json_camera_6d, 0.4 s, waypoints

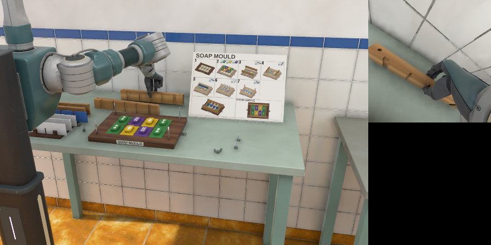R -161 -143 1808, 1 91 41, 29 -40 87, 19, tips 15 29 124, 24 62 126, 6 63 125, -10 40 61, -21 39 55. Base. Camera 669, -1 -91 -42
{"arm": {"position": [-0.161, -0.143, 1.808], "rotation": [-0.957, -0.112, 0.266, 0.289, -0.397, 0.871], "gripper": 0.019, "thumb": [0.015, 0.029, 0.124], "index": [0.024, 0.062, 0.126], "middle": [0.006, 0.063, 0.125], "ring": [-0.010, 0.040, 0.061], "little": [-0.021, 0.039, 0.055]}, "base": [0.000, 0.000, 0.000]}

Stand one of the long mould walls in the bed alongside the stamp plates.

{"arm": {"position": [-0.162, -0.206, 1.741], "rotation": [-0.960, -0.110, 0.259, 0.281, -0.397, 0.874], "gripper": 0.004, "thumb": [0.017, 0.045, 0.119], "index": [0.023, 0.054, 0.123], "middle": [0.006, 0.054, 0.122], "ring": [-0.010, 0.041, 0.057], "little": [-0.021, 0.040, 0.052]}, "base": [0.000, 0.000, 0.000]}
